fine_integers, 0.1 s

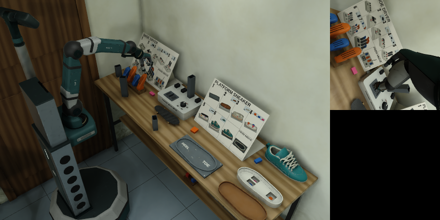R 603 15 247, 9 -23 -97, 94 33 1, 38, tips 15 10 124, 15 83 125, 6 44 74. Base. Camera -359 -1395 1370, 46 60 -66, 78 -63 -2
60321,1452,24654,16947,23864,-2012,3823,1473,1021,12418,1461,8329,12538,643,4359,7395,0,0,0

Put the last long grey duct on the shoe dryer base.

56052,6972,24148,15520,24738,-1960,3846,1470,1034,12419,1465,8322,12541,571,4373,7368,-11,1,-2
